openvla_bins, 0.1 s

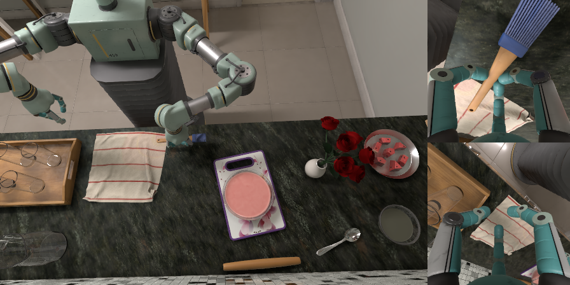R -590 -102 909, 4 36 93, 98 -20 4, 34, tips 0 -25 147, 21 12 146, -22 13 147. L -137 -1 1010, 4 35 94, 89 40 -19, 11, tips 0 8 132, 21 -14 132, -6 -3 131. Base. Camera 1899, -4 -35 -93

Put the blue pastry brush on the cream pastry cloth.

128 128 128 128 128 128 60 128 128 128 128 128 128 128 128 128 109 132 127 129 128 129 0 128 128 128 128 128 128 128 128 128 128 128 128
